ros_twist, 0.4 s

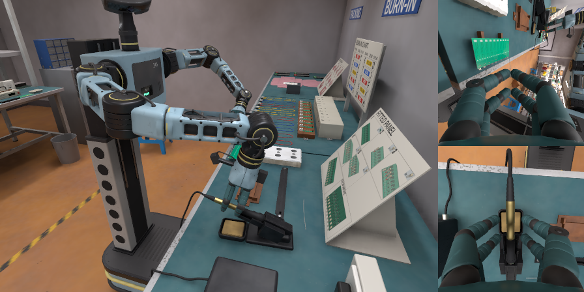R 535 -336 102, -27 -2 -96, -8 100 0, 34, tips 19 -25 131, 19 25 131, -19 25 131, -19 -25 131. L 409 180 91, -1 -89 -45, -1 -45 89, 0, tips 19 7 131, 19 -8 131, -19 -7 131, -19 8 131. Base. Camera 653 -839 523, -26 86 -44, 96 29 -1

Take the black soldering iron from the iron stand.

right_twist: {linear: {x: -0.001, y: 0.001, z: -0.007}, angular: {x: 0.00, y: 0.00, z: 0.00}}
right_gripper: {position: 0.032}
right_thumb: {thumb_x: 0.000, thumb_y: 0.008, thumb_z: 0.000}
right_index: {index_x: 0.000, index_y: -0.006, index_z: 0.000}
right_middle: {middle_x: 0.000, middle_y: -0.006, middle_z: 0.000}
right_ring: {ring_x: 0.000, ring_y: 0.006, ring_z: 0.000}
left_twist: {linear: {x: 0.000, y: 0.000, z: 0.000}, angular: {x: 0.00, y: 0.00, z: 0.00}}
left_gripper: {position: 0.000}
left_thumb: {thumb_x: 0.000, thumb_y: 0.000, thumb_z: 0.000}
left_index: {index_x: 0.000, index_y: 0.000, index_z: 0.000}
left_middle: {middle_x: 0.000, middle_y: 0.000, middle_z: 0.000}
left_ring: {ring_x: 0.000, ring_y: 0.000, ring_z: 0.000}
cmd_vel: {linear: {x: 0.000, y: 0.000}, angular: {z: 0.000}}
